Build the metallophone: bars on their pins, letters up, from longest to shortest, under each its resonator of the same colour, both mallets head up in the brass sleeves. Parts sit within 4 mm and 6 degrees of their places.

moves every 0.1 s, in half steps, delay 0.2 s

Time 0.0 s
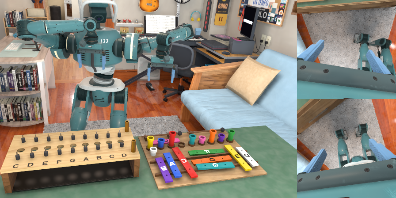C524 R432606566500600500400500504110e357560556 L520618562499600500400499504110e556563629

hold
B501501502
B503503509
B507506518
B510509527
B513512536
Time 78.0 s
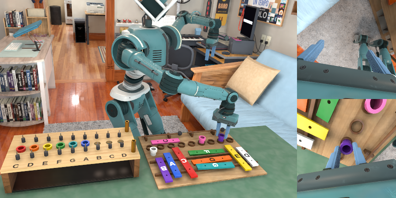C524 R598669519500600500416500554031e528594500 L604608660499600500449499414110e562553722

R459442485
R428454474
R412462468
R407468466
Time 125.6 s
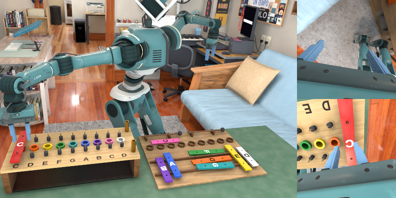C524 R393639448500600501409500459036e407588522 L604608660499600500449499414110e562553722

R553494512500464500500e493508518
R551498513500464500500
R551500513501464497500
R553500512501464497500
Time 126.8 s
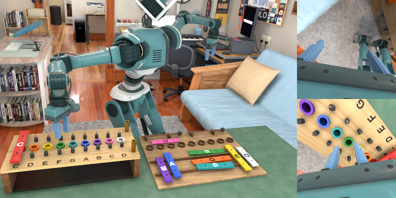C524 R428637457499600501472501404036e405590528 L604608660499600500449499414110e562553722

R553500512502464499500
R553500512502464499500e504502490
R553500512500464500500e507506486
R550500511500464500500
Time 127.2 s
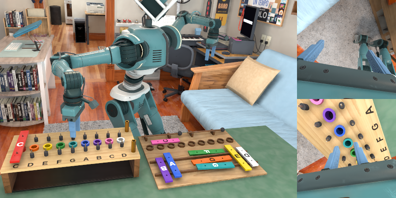C524 R439638460498600501500501400036e405590526 L604608660499600500449499414110e562553722

R552500510499464498500
R553500512501464497500
R551500513502464499500
R553502512500464500500e510498478
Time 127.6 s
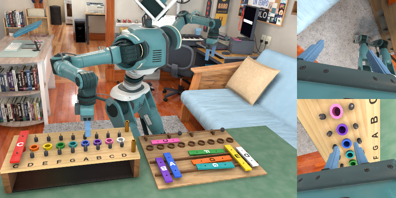C524 R451638463499600501528501404036e407589523 L604608660499600500449499414110e562553722

R553502512500464500500e512502477
R553500512500464500500e512502477
R553498512499464498500
R553500512500464500500
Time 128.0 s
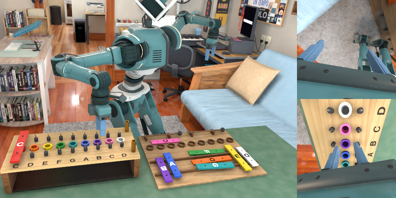C524 R463638466498600500553501415036e410589518 L604608660499600500449499414110e562553722

R551500513500464500500
R551500513502462499500
R551502513502464499500
R553502512500464500500
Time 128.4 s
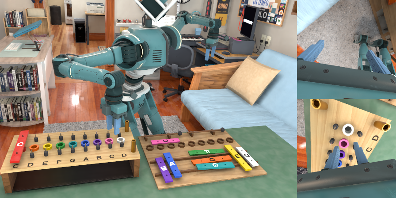C524 R474638469498600500575502434036e413587511 L604608660499600500449499414110e562553722

R553504512499464498500e526500469
R553506512499464498500
R550508511500464500500
R551508513500464500500
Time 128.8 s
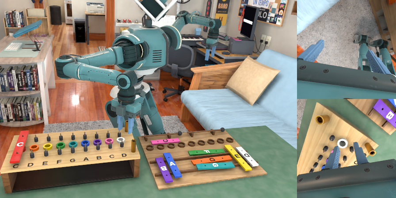C524 R486639471499600500591501458036e419586504 L604608660499600500449499414110e562553722

R551510513500464500500
R551512513502464499500
R552512510501464497500
R550514511499464498500
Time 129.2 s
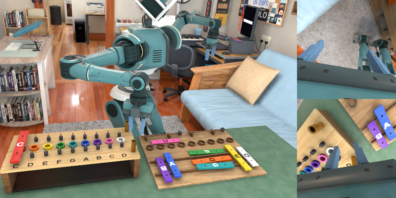C524 R498641474498600500599502485036e427584497 L604608660499600500449499414110e562553722

R549514512500462500500
R550514511500462500500
R550516511500464500500
R550516511500464500500
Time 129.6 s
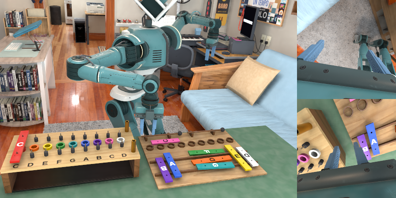C524 R509644477499600500599501514036e436582490 L604608660499600500449499414110e562553722

R550514511499464498500
R551516513499464498500
R549516512500464500500
R550516511500464500500
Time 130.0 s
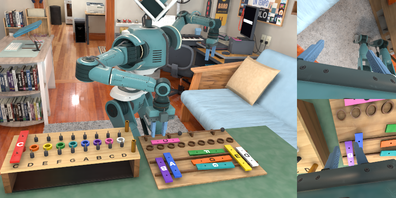C524 R520648480499600500591501541036e446581485 L604608660499600500449499414110e562553722

R550516511500464500500e552492484 Le500500500
R550516511500464500500
R550512511499464498500
R549514514501464497500
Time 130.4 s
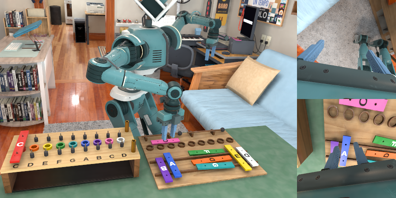C524 R531652482499600499576501565036e459580481 L604608660499600500449499414110e562553722

R550516511502464499500
R550516511500464500500
R551516513500464500500
R550516511499464498500
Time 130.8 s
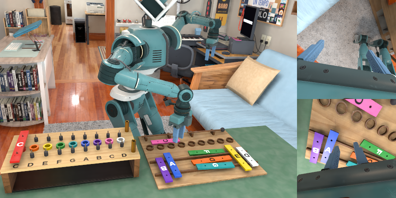C524 R543655485499600500555501583036e470580479 L604608660499600500449499414110e562553722

R550514511499464498500
R546514511500466500500e550498500
R529508507500478500500
R510502502
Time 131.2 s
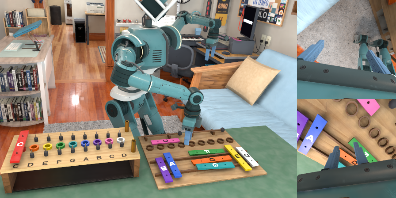C524 R554659488499600500530500595036e482581479 L604608660499600500449499414110e562553722

hold
hold
hold
hold
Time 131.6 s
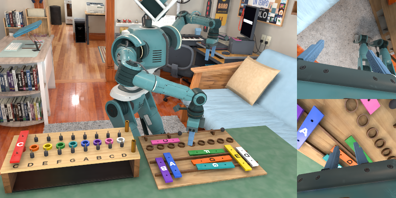C524 R555659488500600500527500596036e484581479 L604608660499600500449499414110e562553722

R521506504500484500500
R543514510500468500500
R551516513500464500500
R550516511500464500500
R546516511500466500500
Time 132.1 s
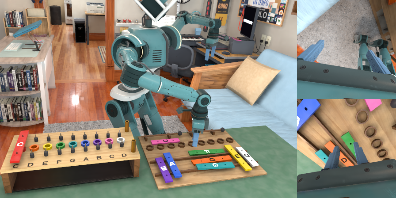C524 R562662490500600500508500600036e492582481 L604608660499600500449499414110e562553722

R539514510499470498500
R527516506499478498500
R514516503500484500500
R507510501
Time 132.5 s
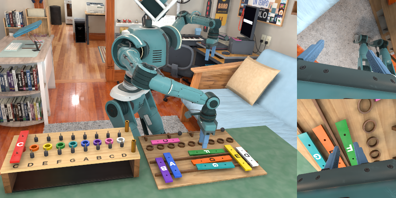C524 R571665492500600500486500599036e500584483 L604608660499600500449499414110e562553722

hold
hold
hold
hold
R499512503502498499500
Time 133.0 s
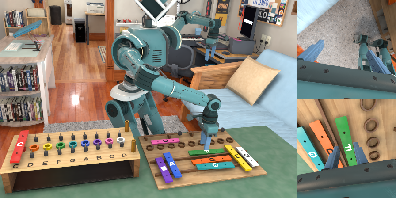C524 R572667493500600500482500598036e501585483 L604608660499600500449499414110e562553722

R501524506502496499500
R502532504
R503532501
R500528500
